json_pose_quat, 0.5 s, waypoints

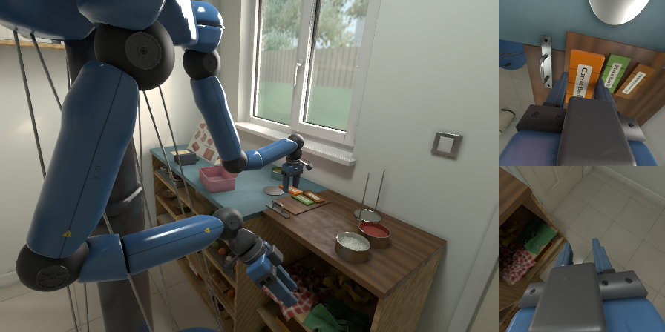R 371 -149 929, 70 -12 -71, -8 -99 9, 39. L 427 509 911, 1 1 -100, 77 64 1, 51. Base. Camera 284 -650 1416, -4 94 -33, 100 6 5
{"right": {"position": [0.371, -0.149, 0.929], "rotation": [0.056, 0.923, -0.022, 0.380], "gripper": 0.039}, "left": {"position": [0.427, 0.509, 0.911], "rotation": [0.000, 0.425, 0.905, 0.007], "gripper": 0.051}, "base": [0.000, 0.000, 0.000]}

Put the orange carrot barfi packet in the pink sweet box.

{"left": {"position": [0.322, 0.637, 1.022], "rotation": [0.003, 0.394, 0.913, 0.109], "gripper": 0.046}}
